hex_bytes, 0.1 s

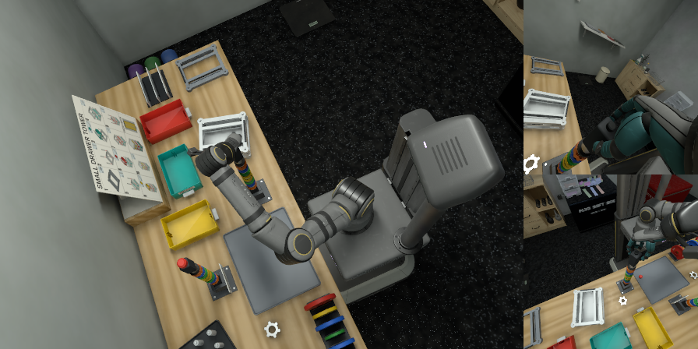R -264 1107 538, -17 98 10, 52 0 85, 23, tips 13 15 104, 13 63 106, 5 38 53. Base. Camera 2268, -15 92 37, 99 16 0

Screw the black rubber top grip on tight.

8027FC7F788F7FD55291080080080080080080080080480D800800800
